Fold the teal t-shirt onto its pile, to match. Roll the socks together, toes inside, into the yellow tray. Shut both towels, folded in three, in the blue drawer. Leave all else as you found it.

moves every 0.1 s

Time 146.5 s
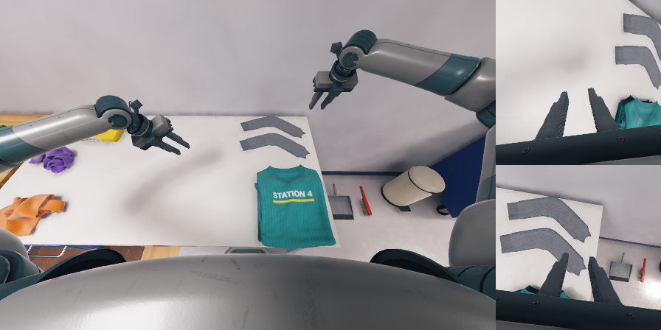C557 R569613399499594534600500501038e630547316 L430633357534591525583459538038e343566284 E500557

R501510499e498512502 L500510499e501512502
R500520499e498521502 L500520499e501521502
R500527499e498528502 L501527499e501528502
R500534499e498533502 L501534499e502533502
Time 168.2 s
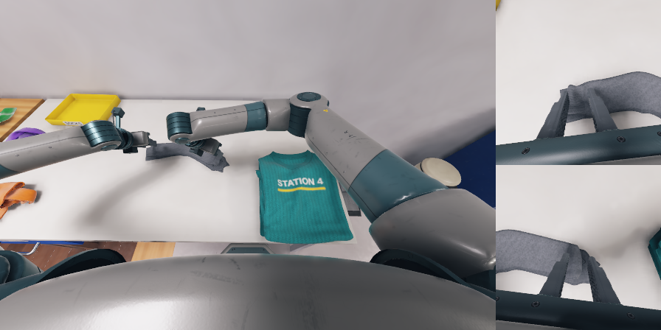C557 R464638356517592536591500458036e537572340 L388638367490583555598500517036e338561271 E500557

R516470499495502502505e518466510 L503471492491504500500
R522471498495502502500e524470509 L503471492491504499500
R526472496495502503500e527477507 L502472491491504499500
R532473496496502502500e533473507 L502473491490504499500
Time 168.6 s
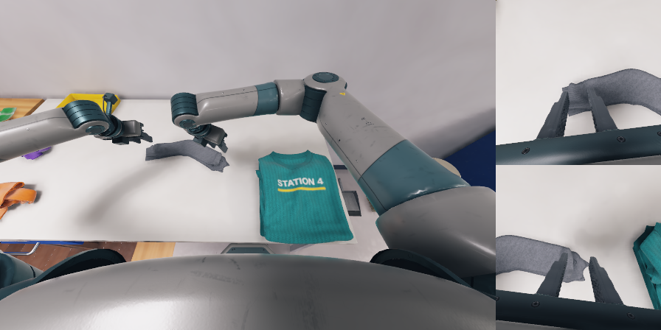C557 R470629356515594531590500456041e544562343 L389629365493588547599501513036e337557271 E500557

R536475495496502502500e537472506 L502475492490503499500
R541476494495502502500e543476504 L502477492490503500500
R546478494495502502505e549481502 L502478491491503500500
R551480493495502502500 L502480491491504500500
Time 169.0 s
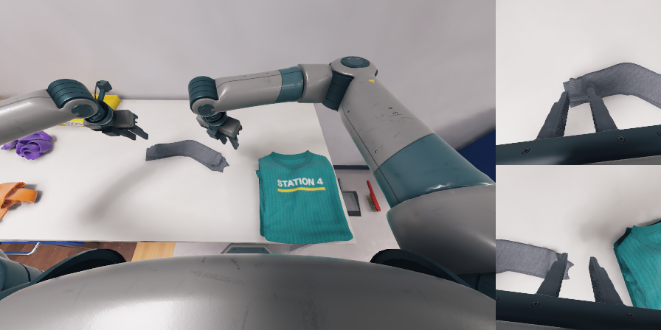C557 R482622355513596526589500454046e558554345 L389622363495593537600501509036e337554273 E500557

R555482492495502502500 L502482490491504499500
R559484492495502502500 L502484491491503499500
R563486492495502502500 L501486491491503499500
R568489491495502502500 L502489490490503499500
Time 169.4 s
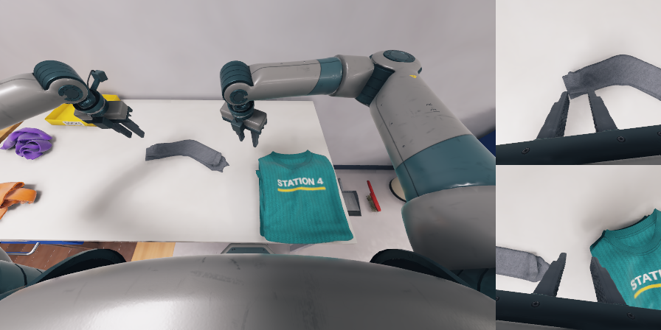C557 R500616353511597520588500452046e578551343 L389616360498596528600501505036e338552275 E500557

R569492491496502502504 L501491490490504500500
R563495491496502501500e562497479 L502494491492503500500
R551497493497501501500 L502496493494502500500e503496508
R532498495 L501498495e502496505
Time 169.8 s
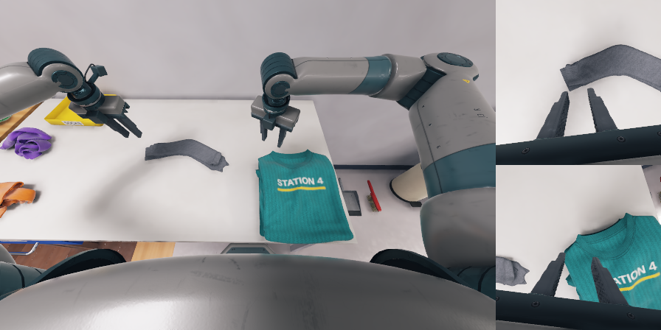C557 R521613351509598516587500451050e599549337 L389613357499598519600501501036e338550277 E500557

R516498497 L500498497498501500500e501495503
hold
hold
hold
